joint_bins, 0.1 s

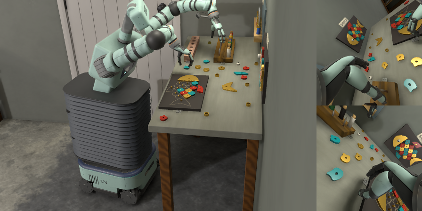R joints 142 28 -85 110 115 -105 144, 453 102 59, -1 -1 -100, 100 3 -1, 40, tips 13 13 105, 18 66 105, 4 66 105. L joints -47 124 89 91 140 -77 10, 578 301 143, 0 0 -100, -76 65 0, 81, tips 13 10 103, 18 -89 104, 3 -90 105. Torso joints 68. Base. Camera 1097 -1693 897, -36 79 -50, 92 38 -6

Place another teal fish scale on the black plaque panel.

126 117 129 121 122 131 122 128 128 128 128 128 128 128 128 128 128 128 128 128 128 128 128 128 255 128 128 128 128 128 128 128 128 128 128 128 128 128
